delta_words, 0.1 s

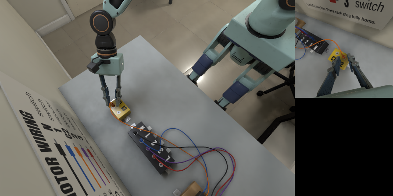R -148 551 222, -4 82 -57, -100 1 8, 27. Camera 620, -2 92 39, 100 2 0

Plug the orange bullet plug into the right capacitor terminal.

R up 4 away 3
